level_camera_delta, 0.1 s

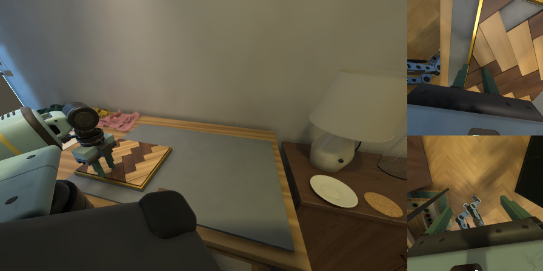R 363 297 -325, 1 100 0, 0 0 -100, 110. L -346 382 381, 0 100 0, 26 0 97, 33. Base. Head 55 32. Camera 445, 0 53 85, 100 0 0

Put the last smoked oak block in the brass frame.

R500500500 L500489500 B500500500 E499500
